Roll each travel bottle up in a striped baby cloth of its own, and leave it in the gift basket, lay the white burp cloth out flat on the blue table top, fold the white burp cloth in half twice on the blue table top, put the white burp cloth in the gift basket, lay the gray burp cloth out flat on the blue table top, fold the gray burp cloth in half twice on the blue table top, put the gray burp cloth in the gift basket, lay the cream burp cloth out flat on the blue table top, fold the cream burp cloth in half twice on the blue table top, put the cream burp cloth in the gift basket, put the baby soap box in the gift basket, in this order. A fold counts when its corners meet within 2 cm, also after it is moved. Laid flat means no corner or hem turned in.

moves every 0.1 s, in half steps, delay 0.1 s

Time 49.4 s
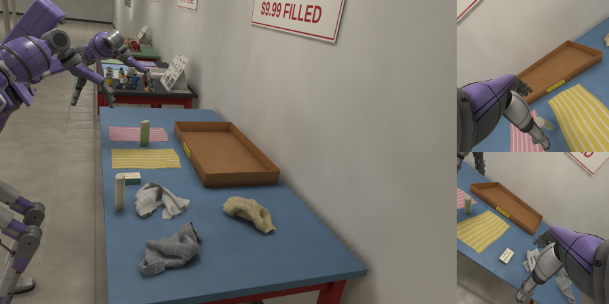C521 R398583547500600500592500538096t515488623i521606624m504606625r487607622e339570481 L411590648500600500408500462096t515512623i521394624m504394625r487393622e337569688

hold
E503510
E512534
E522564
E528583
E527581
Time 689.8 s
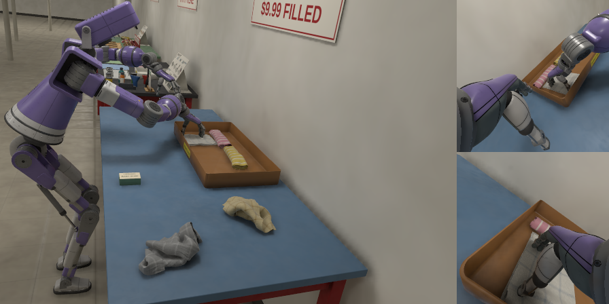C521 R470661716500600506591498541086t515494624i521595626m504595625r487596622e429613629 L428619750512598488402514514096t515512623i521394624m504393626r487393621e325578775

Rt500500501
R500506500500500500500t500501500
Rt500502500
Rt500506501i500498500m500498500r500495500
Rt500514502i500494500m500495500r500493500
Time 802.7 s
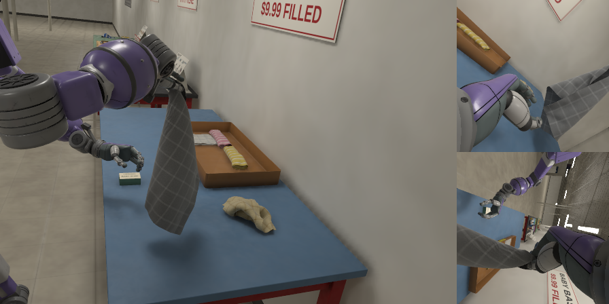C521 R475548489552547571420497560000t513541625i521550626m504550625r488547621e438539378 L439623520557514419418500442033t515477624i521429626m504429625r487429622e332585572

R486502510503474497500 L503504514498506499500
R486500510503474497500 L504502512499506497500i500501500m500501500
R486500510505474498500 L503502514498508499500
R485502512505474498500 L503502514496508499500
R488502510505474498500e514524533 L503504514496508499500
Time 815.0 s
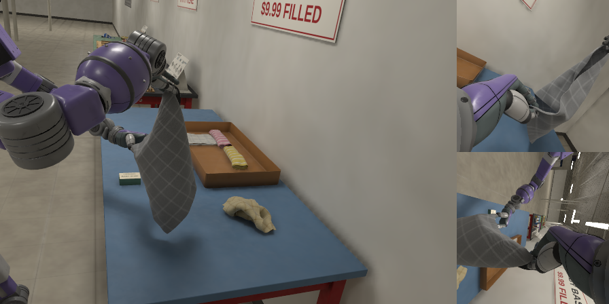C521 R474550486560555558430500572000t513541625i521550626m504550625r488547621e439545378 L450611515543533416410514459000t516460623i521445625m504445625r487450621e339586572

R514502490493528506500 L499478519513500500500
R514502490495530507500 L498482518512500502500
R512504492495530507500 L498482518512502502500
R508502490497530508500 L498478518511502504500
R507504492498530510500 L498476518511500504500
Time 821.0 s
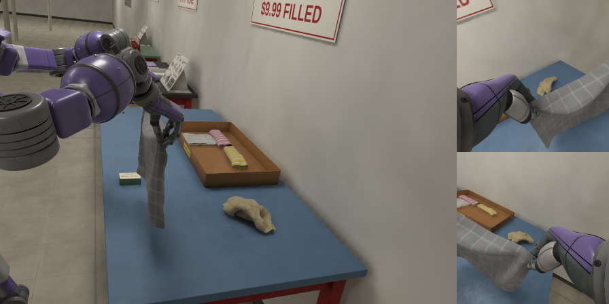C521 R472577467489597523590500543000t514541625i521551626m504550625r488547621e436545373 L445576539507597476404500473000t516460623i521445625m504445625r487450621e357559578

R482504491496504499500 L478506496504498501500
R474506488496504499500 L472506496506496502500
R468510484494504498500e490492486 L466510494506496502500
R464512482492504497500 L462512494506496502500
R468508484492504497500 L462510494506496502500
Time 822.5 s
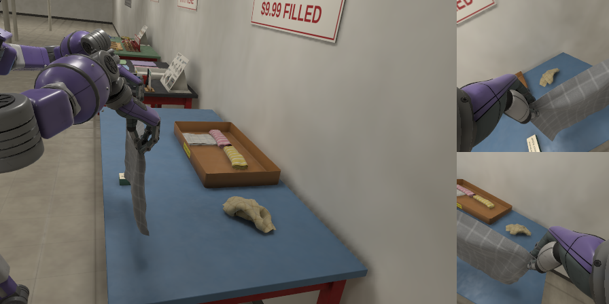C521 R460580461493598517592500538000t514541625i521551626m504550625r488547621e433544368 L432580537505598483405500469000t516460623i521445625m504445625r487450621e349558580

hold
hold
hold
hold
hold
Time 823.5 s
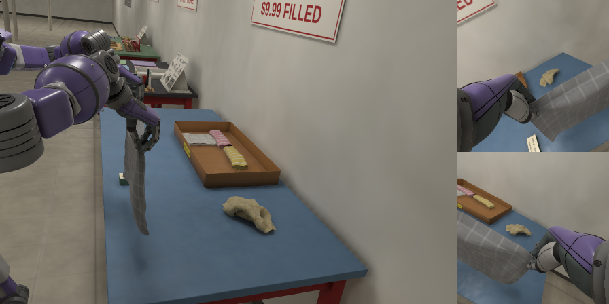C521 R460580461493598517592500538000t514541625i521551626m504550625r488547621e433544368 L432580537505598483405500469000t516460623i521445625m504445625r487450621e349558580

hold
R494500498497500503500 L494500498499500502500
R489500496495500507500 L489500496498500506500
R481498493496500511500 L481500493498500512500
R476498489495500513500 L476500491496500516500
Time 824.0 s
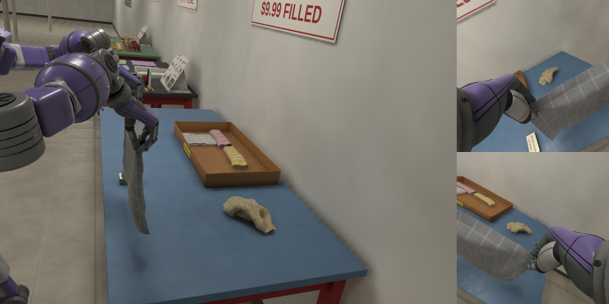C521 R458580460489598515592505538000t514541625i521551626m504550625r488547621e433544368 L430580536501598482405495469000t516460623i521445625m504445625r487450621e349558580

R471500487494500517500 L471500487494500517500
R466500488491500520500 L467500486492500521500
R464500487490500522500 L464500487494500523500
R463500484492500523500 L464500487494500523500
R463502484492500523500 L465500485492500523500
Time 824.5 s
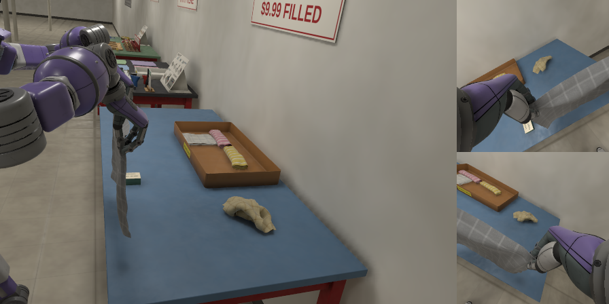C521 R448580456472596508590523537000t514541625i521551626m504550625r488547621e433542368 L420580532483596477408476470000t516460623i521445625m504445625r487450621e351556580

R465502485490500522500 L466500483492500523500
R465500485490500522500 L465500485492500523500
R465500485492500523500 L465502485494500523500
R469500486492500521500 L469502486495500519500
R474502488492500516500e500492500 L473502488494500517500i500510497
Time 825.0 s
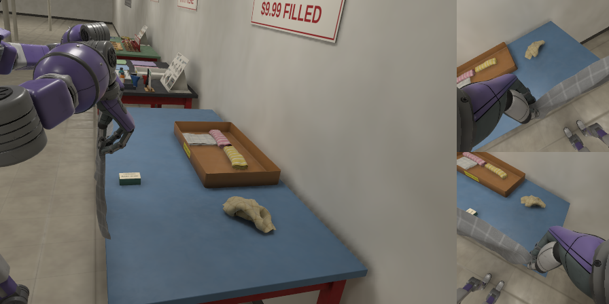C521 R438580452453588500583545534000t514541625i521551626m504550625r488547621e433542369 L410580528464588470415456472000t516460623i521445625m504445625r487450621e353556580

R479502492493500512500 L479500492495500513500
R485500494497500509500 L486500497497500509500
R492500497 L492500497
R498500499499500502500 L498500499499500502500
hold
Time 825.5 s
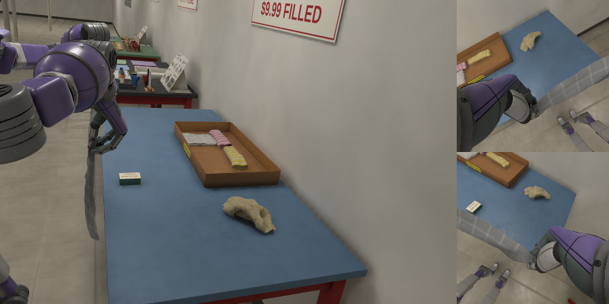C521 R435580450448585498580550533000t514541625i521551626m504550625r488547621e433541369 L407580527459585468418450473000t516460624i522446625m504445624r487450621e353556580

hold
L500500500
hold
hold
E500506
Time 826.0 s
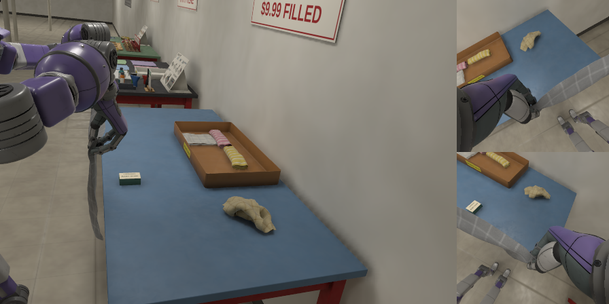C521 R435580451448585497580550533000t514541625i521551626m504550625r488547621e433541369 L407580527459585468418450473000t516460624i522446625m504445624r487450621e353556580

E500527
E500559
E500590
E500607
E500602
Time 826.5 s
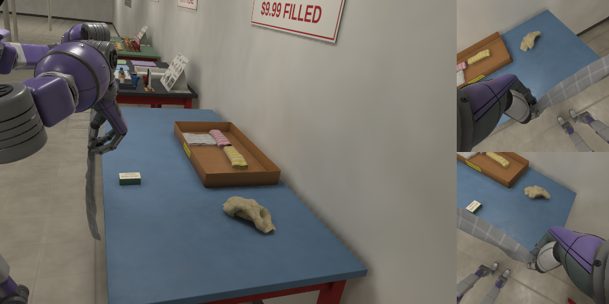C521 R435580451448585497580550533000t514541625i521551626m504550625r488547621e433541369 L407580527459585468418450473000t516460624i522446625m504445624r487450621e353556580

E500576
hold
hold
hold
hold
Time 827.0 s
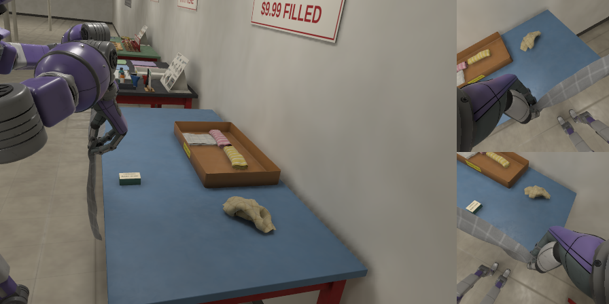C521 R435580451448585497580550533000t514541625i521551626m504550625r488547621e433541369 L407580527459585468418450473000t516460624i522446625m504445624r487450621e353556580

hold
hold
hold
hold
hold
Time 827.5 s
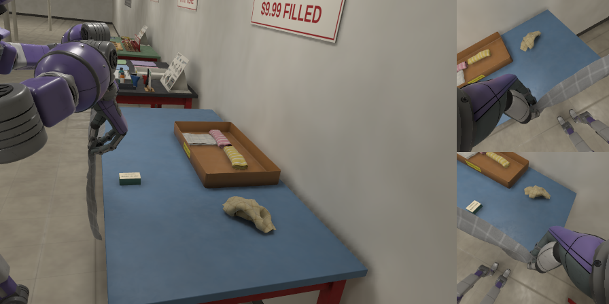C521 R435580451448585497580550533000t514541625i521551626m504550625r488547621e433541369 L407580527459585468418450473000t516460624i522446625m504445624r487450621e353556580

hold
hold
R492500497499500504500 L494500498499500504500
R487500495497500508500 L487500495497500508500
R486500493497500509500 L484500492498500510500
R486500493497500509500 L485502494498500510500
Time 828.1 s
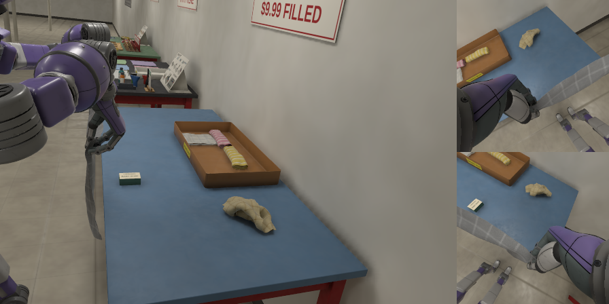C521 R432580449444582496577554532000t514541625i521551626m504550625r488547621e433541369 L404580526454583467420446473000t516460624i522446625m504445624r487450621e353556580

R486502493497500508500 L486502493497500509500e497490501
R483502494497500509500 L485502494497500509500e492486504
R485500494495500509500 L485500494497500509500e495488502
R487500495495500509500 L485500494497500508500e497492501
R492500497 L491500497498500506500e497494501
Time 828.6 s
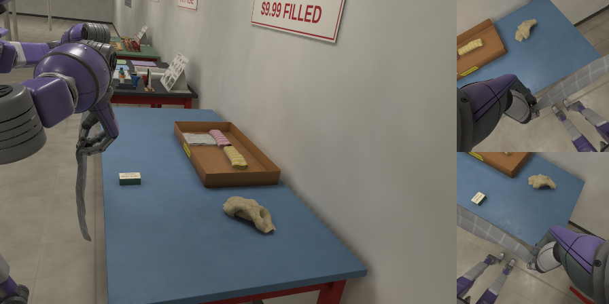C521 R428580448438578493573561530000t514541625i521551626m504550625r488547621e433541369 L400580524448578465425439475000t516460624i522446625m504445624r487450621e352553580

hold
R498500499
hold
hold
R502508501499500502500e506518502 L502510501e506514500
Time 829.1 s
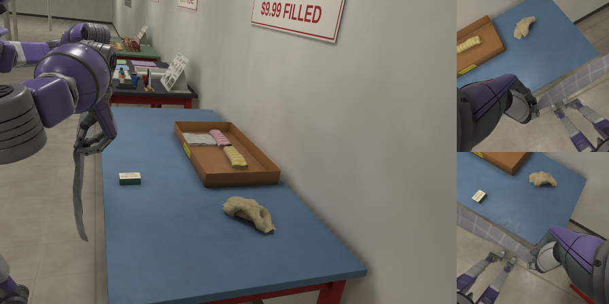C521 R428580448438578493573561530000t514541625i521551626m504550625r488547621e433541369 L400580524448578465425438475000t516460624i522446625m504445624r487450621e352553580

R502526501e513548505 L503526499499500502500e512536502
R502544501499500504500e521572508 L503542499499500504500e517556506
R502550501e521582506 L500550500e516566508
R500552500e519580505 L500552500e514568507
R498546499e518572504 L498546499e512560507
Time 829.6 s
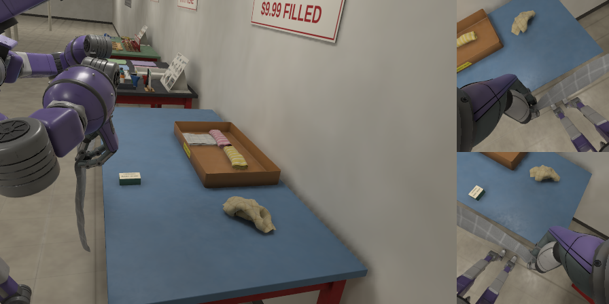C521 R428592448436576493572563530000t514541625i521551626m504550625r488547621e437559371 L400591524446576464426437476000t516460624i522446625m504445624r487450621e355567582

R498538499e515564506 L500538500e512554507
R500536500e515560506 L500538500e511550504
R500536500e513556505 L500536500e511548504
R500534500e511552506 L500534500e511546504
R498536499e511554506 L498536499e509546503
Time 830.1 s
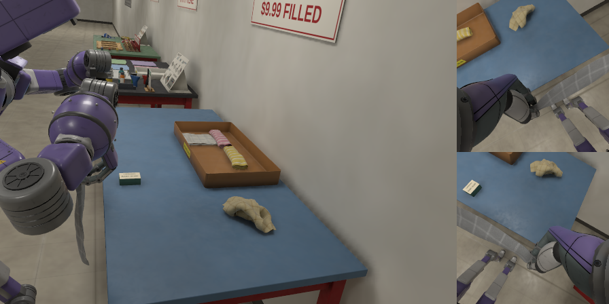C521 R428602448436577493572563530000t514541625i521551626m504550625r488547621e441574372 L400601524447577464426437475000t516460624i522446625m504445624r487450621e358580583

R499534502501500498500e511552506 L498532499501500498500e508544503
R499532502e511548506 L500530500e508540503
R500528500e510548508 L500528500e509540503
R500516500501500498500e511542510 L500518500e512532502
Re508524507 L500506500501500498500e508516501
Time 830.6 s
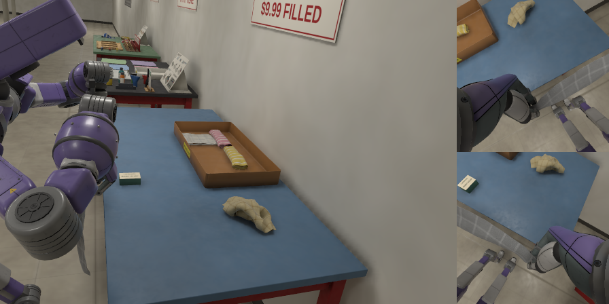C521 R428609448437578493573561530000t514541625i521551626m504550625r488547621e444587374 L400609524448577464425438475000t516460624i522446625m504445624r487450621e361591584

hold
L500500500500500500500
hold
hold
hold
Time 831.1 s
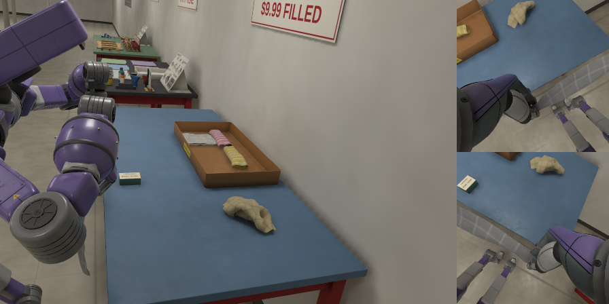C521 R428609448437578493573561530000t514541625i521551626m504550625r488547621e444587375 L400609524448578465425439475000t516460624i522446625m504445624r487450621e361591584

R506500502501500498500 L506502502501500498500
R513500505e499490497 L514502507e499490502
R523502508501500496500e500482496 L524502511501500496500e496484505
R531504514503500492500e501480496 L529502513501500492500e495480502
R537504516503500491500e502484501 L536506513502500490500e497484503
R542506518503500491500e505492504 L541506517503500491500e501484503
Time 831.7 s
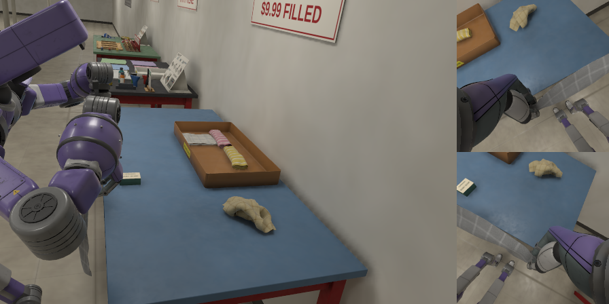C521 R435610451441581495576557531000t514541625i521551626m504550625r488547621e444584375 L407609527452581465422443475000t516460624i522446625m504445624r487450621e361588584

R546508519503500491500 L544508518503500491500e504486501
R546508519503500491500 L546510519504500489500e504494501
R544508518504500489500 L544510518504500489500
R542512518504500489500 L544512518503500491500
R542514518503500491500 L543512516503500491500
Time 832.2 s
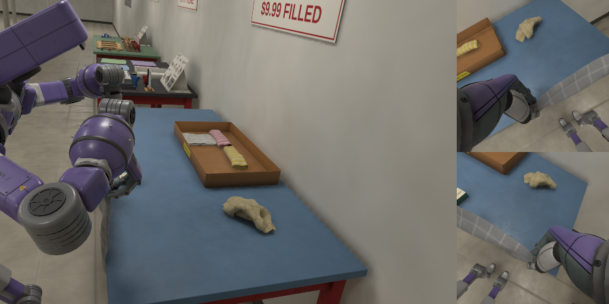C521 R446612455448585497580550533000t514541625i521551626m504550625r488547621e446585378 L418612531458585468418450473000t516460624i522446625m504445624r487450621e363587584

R542516518503500491500 L542516518504500489500
R543516516504500489500 L542518518504500489500
R542518518504500489500 L543518516503500491500
R542520518503500491500 L543520516505500491500
R541524517502500490500 L541522517505500491500
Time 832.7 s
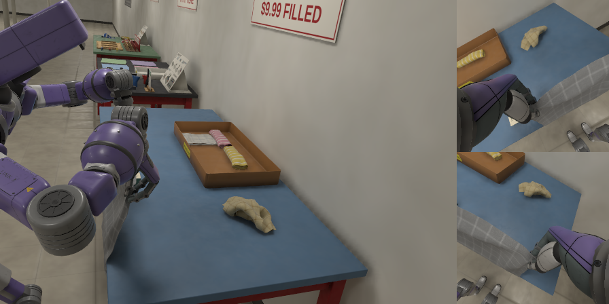C521 R457616460456590499584542535000t514541625i521551626m504550625r488547621e448587381 L429616536466589471414458472000t516460624i522446626m504445624r487450621e366589583

R541524517501500492500 L539524516503500492500
R539524516503500492500 L539524516503500492500
R539526516503500492500 L539526516505500493500
R538528514502500494500 L538528514502500494500
R537530516502500494500 L536530513502500494500
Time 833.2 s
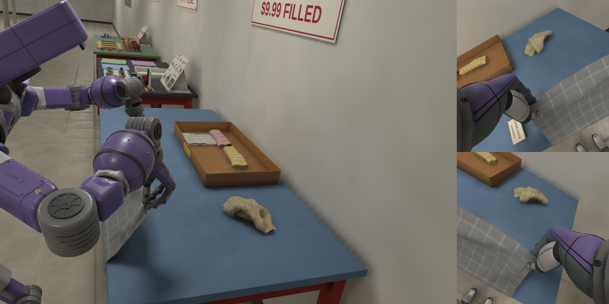C521 R468623464461592501586536536000t514541625i521551626m504550625r488547621e449591384 L440623540471592474411464471000t516460624i522446626m504445624r487450621e370593581

R535532515 L535532515
R533532514500500496500 L535532515503500497500
R534534512500500496500 L535534515503500497500
R534534512501500496500 L535534515502500494500
R535534515501500496500 L534536512501502496500
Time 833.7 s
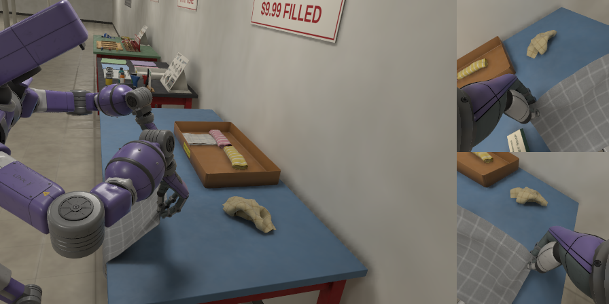C521 R477631468465593501587533536000t514541625i521551626m504550625r488547621e450595388 L449631544474594476410467470000t516460624i522446626m504445624r487450621e373596579

R533534514500500496500 L534534512503502497500
R533534514500498496500 L534534512
R533536514500498496500 L533534514503500497500
R531536514500500496500 L532536512503500497500
R529536513500500496500 L531536514505500498500
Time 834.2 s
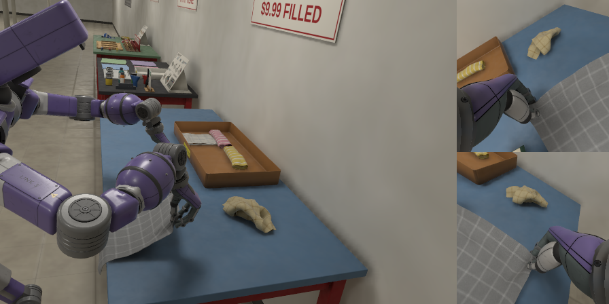C521 R486640472467595500588530537000t514541625i521551626m504550625r488547621e451598394 L458640548476595478409470470000t516460624i522446626m504445624r487450621e378600576

R530536511500500496500 L530536511
R527532512499500497500 L527532512503500499500
R524530511499500497500 L524530509
R518522509 L519522507503500499500
R511516504499500497500 L511516504
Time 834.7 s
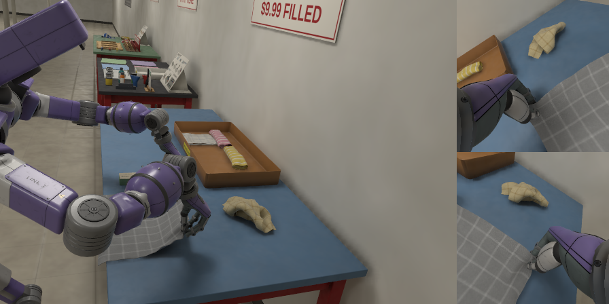C521 R494649475470595499589529537000t514541625i521551626m504550625r488547621e452601399 L466649551476595481409471470000t516460624i522446626m504445624r487450621e383603572

R506508502 L506508502
L502504501501500498500
L500500500
hold
hold
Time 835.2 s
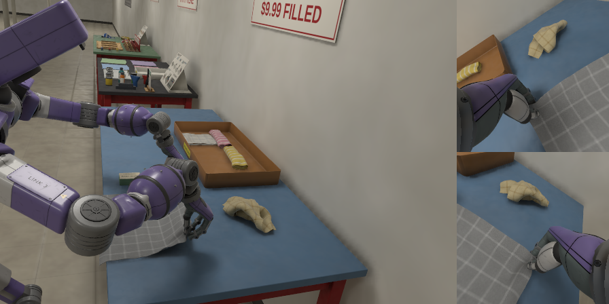C521 R495650475471596499589528537000t514541625i521551626m504550625r488547621e452602400 L467651551477596481409472470000t516460624i522446626m504445624r487450621e383604572

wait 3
R504502501 L504502501
R508506503 L508506503
R512512507 L513512505
R516518508 L516516508
R520522509 L520520509502500501500
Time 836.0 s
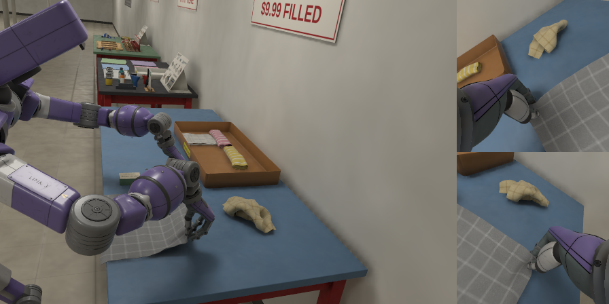C521 R497652476470596499589528536000t514541625i521551626m504550625r488547621e452603402 L469652552477596481409472470000t516460624i522446626m504445624r487450621e384604571

R522522510498500499500 L524522511
R524524509 L524522509502502501500
R526522512499498497500 L524524509
R522520510497498497500 L523522508503500499500
R519518507 L519518507504500500500
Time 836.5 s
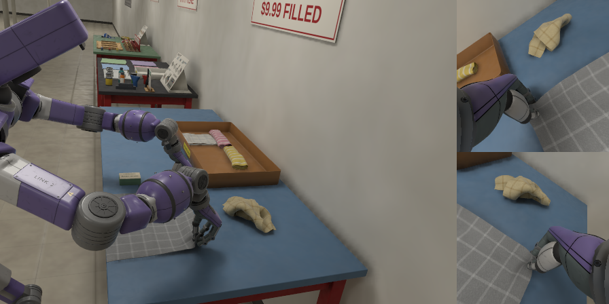C521 R503658479471596497589528537000t514541625i521551626m504550625r488547621e453604409 L475658555476596483409472470000t516460624i522446626m504445624r487450621e390606566

R513514505 L513514505
R509510503 L509510503
L506506502
hold
R500500500
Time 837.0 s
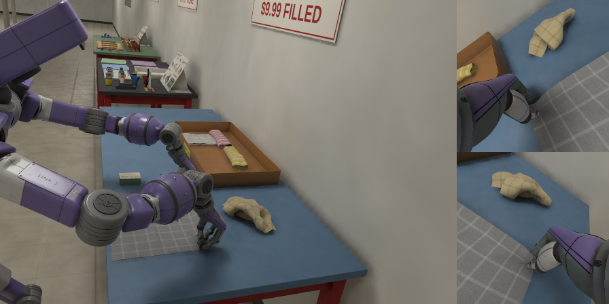C521 R505661480472596496589528537000t514541625i521551626m504550625r488547621e453605412 L478661556476596484409472470000t516460624i522446626m504445624r487450621e392606565

hold
hold
R504502501501500498500t503517494i499488496m500496498r500501500 L501500503501500498500t501487495i499509496m500503499
R508502501500500496500t502510497i499494498m500499499r500503500 L505502504t500494498i499504498m500501500r500496500
R508502501500500496500t501498499i500508501m500507500r500511501 L507502505503500497500t499504500i499496499m500496500r500491500
R506500502500500496500t501501499i499503500m500503500r500505500 L508500503504500495500t499505501i499496500m500497501
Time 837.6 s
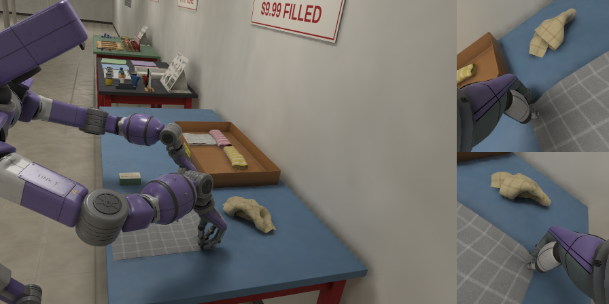C521 R507661480474597496590525537000t513540624i521552626m504553625r488554622e453605412 L479661557478597486408475469002t516461623i521444625m504443625r487444621e392606564

R506500502500498494500t502495499i500508499m500508500r500508500 L506500502504500495500t499511501i500491501m500492501r500491500
R506500502t502489500i500514498m500510500r500509500 L505500504503502497500t500508501i500493501m500495501r500494500
R511502500500500496500t502489500i500514497m500508500 L508500507503502497500t500504500i500496500
R516500502500500496500t500494500i500507500r500505500 L511500510503500497500
R519500501501500496500t500499500i500500501 L515500512501500496500
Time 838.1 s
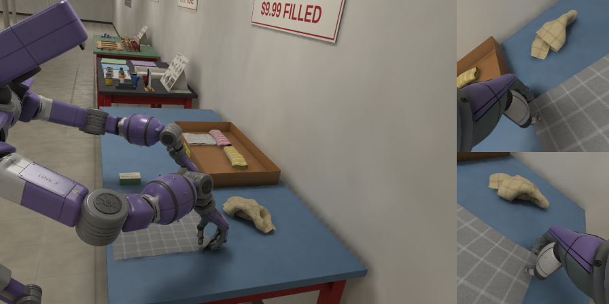C521 R509661480478597496590522537020t515529624i521566624m504563625r488563622e453605413 L480661558481597489407478469017t515469624i521437625m504437626r487437621e392606564

R519500501501500496500t500503500i500504501r500499500 L515500512501500496500t500501500
R519500501501500496500t500509499i500501500m500498500r500498500 L515500512503500497500
R521500501500500496500t499500500i500498500m500501500r500501500 L514500514503500497500
R521500501500500496500t500497500 L514500514501500496500
R518498502500500496500t500494500i500499500m500503500r500503500 L514498514501500496500t500501500i500498500m500498499r500498500
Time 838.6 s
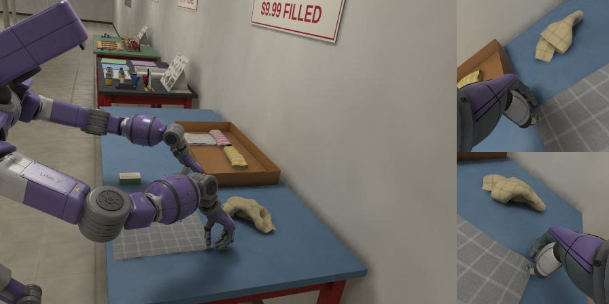C521 R515661481481598496591519537017t515532624i521564625m504563625r488564622e453604416 L485661562484598490407481469018t515470624i521437625m504437626r487436621e395606563

R515490501500500496500t500497500 L512490509503500497500
R510480502500500494500t500498500i500502500m500502500r500502500 L509480505504500495500t500502500i500498500m500497500r500498500
R508476501e504484495 L507476505504500495500
R508476501500500496500 L506478507503500497500
R506486502 L505486504
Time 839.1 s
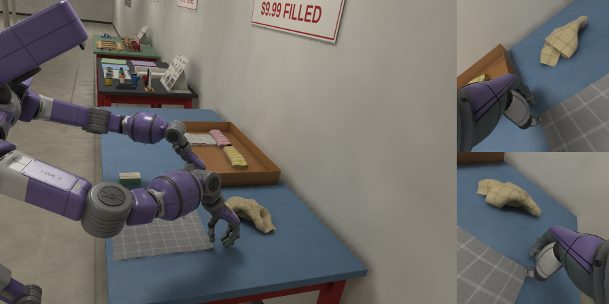C521 R518656481486599496592515537022t515528624i521566625m504566625r488566622e454601416 L487656564487599493406486469023t515472624i521434625m504434625r487434621e395604563

hold
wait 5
R502500501
hold
hold
hold
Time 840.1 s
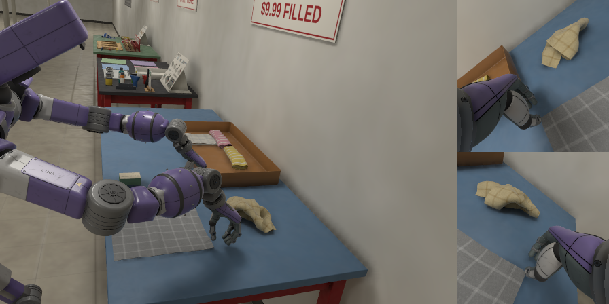C521 R518656481486599496592515537022t515528624i521566625m504566625r488566622e454601416 L487656564487599493406485469023t515472624i521434625m504434625r487434621e396604563

R494496500501500498500t500499500m500501500r500501500 L495496496501500498500t500501500i500499500r500499500
R486490497t500497500i500502500m500502500r500503500 L488490491t500502500i500497500m500498500r500497500
R479484492501500496500m500502500 L481484489503498497500
R474480490500502496500t500496500i500503500m500503500r500503500 L475480487503498497500t500502500i500498500m500498500r500498500e474494524
R466476488500504496500i500503500m500503500r500502500 L469476480503498497500t500503500i500497500m500497500r500497500
R462472488502502494500t500497500i500503500m500503500r500503500 L465470479501498496500i500498500r500498500
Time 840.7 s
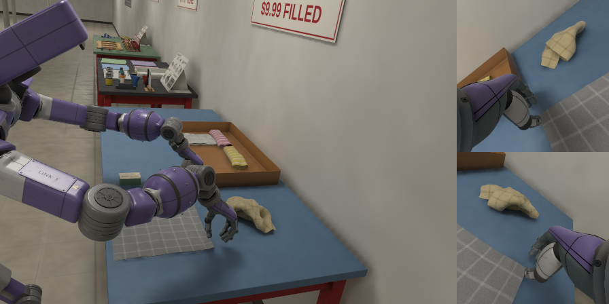C521 R514653480489599496592512537029t515525624i521569625m504569625r488570622e454601409 L483653561489599495406489468028t515474624i521431625m504432625r487431621e390603568

R466472489502502494500t500497500i500503500m500503500 L467472479501498496500t500504500i500497500m500497500r500497500
R470478489i500503500m500503500r500503500 L472476483501498496500
R477484494499502497500 L479484488501498496500t500503500i500498500m500498500r500498500
R485488494 L484488492
R492494497 L491494495m500499500r500499500
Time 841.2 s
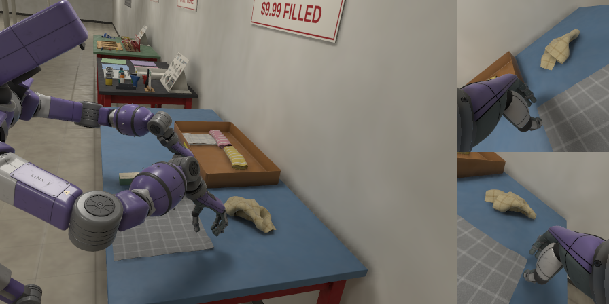C521 R506647477493600497593507535037t515522624i521573625m504573625r487574622e452601402 L476647557494600497406493466036t515479624i521428625m504428625r487427621e384603572

hold
R500500500 L500502500502500501500
hold
L500500500500500500500
B499500500
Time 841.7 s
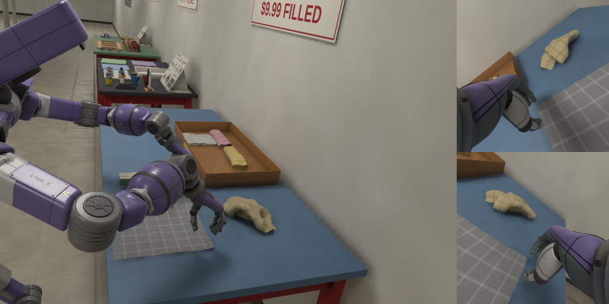C521 R505646477493600497593507535037t515521624i521573625m504573625r487574622e452601401 L475646556493600498406493466037t515479624i521427625m504427626r487427621e383603572

B491501500
B478502500
B469502500
B472502500
B485501500
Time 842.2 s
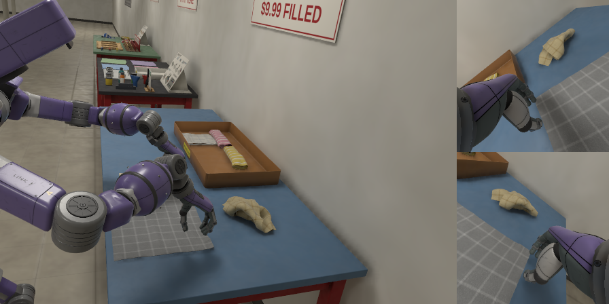C521 R494646474494600497593507535037t515521624i521573625m504573625r487574622e442600399 L464646553494600497406493466037t515479624i521427625m504427626r487427621e373603569

hold
hold
hold
hold
hold
